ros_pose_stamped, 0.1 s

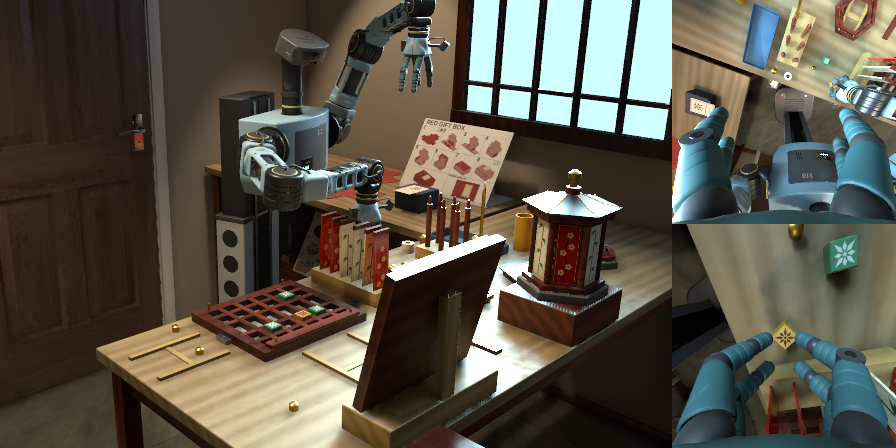R 361 -137 78, 0 0 -100, 86 -51 0, 22, tips 19 -19 131, 19 19 131, -19 19 131, -19 -19 131. L 396 114 503, 0 0 -100, 0 -100 0, 112, tips 19 66 131, 19 -66 131, -19 -66 131, -19 66 131. Base. Camera 1138 -1913 765, -42 86 -30, 90 44 2
right_pose: {position: {x: 0.3614, y: -0.1366, z: 0.0782}, orientation: {x: -0.869, y: -0.496, z: 0.001, w: 0.001}}
right_gripper: {position: 0.0218}
right_thumb: {thumb_x: 0.0186, thumb_y: -0.0190, thumb_z: 0.1306}
right_index: {index_x: 0.0186, index_y: 0.0190, index_z: 0.1312}
right_middle: {middle_x: -0.0186, middle_y: 0.0186, middle_z: 0.1310}
right_ring: {ring_x: -0.0186, ring_y: -0.0188, ring_z: 0.1309}
left_pose: {position: {x: 0.3959, y: 0.1142, z: 0.5032}, orientation: {x: -1.000, y: 0.000, z: 0.001, w: 0.000}}
left_gripper: {position: 0.1117}
left_thumb: {thumb_x: 0.0186, thumb_y: 0.0661, thumb_z: 0.1310}
left_index: {index_x: 0.0186, index_y: -0.0661, index_z: 0.1310}
left_middle: {middle_x: -0.0186, middle_y: -0.0661, middle_z: 0.1310}
left_ring: {ring_x: -0.0186, ring_y: 0.0661, ring_z: 0.1310}
base: {forward: 0.0000, left: 0.0000, turn_left: 0.000}

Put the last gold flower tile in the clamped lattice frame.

right_pose: {position: {x: 0.3610, y: -0.1372, z: 0.0741}, orientation: {x: -0.869, y: -0.496, z: 0.000, w: 0.001}}
right_gripper: {position: 0.0222}
right_index: {index_x: 0.0186, index_y: 0.0195, index_z: 0.1309}
right_middle: {middle_x: -0.0186, middle_y: 0.0189, middle_z: 0.1311}
right_ring: {ring_x: -0.0186, ring_y: -0.0186, ring_z: 0.1311}
left_pose: {position: {x: 0.3957, y: 0.1140, z: 0.5033}, orientation: {x: -1.000, y: 0.000, z: 0.000, w: 0.001}}
base: {forward: 0.0001, left: 0.0000, turn_left: 0.000}
